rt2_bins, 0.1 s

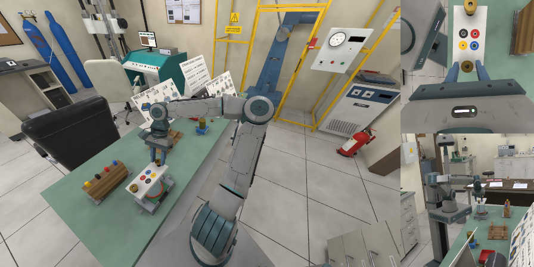R 397 40 1044, -22 35 -91, 85 53 0, 40. Base. Camera -8 100 1528, 61 -44 -66, -59 -81 0

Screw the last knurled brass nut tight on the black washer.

0 128 128 128 119 121 128 163 128 128 128
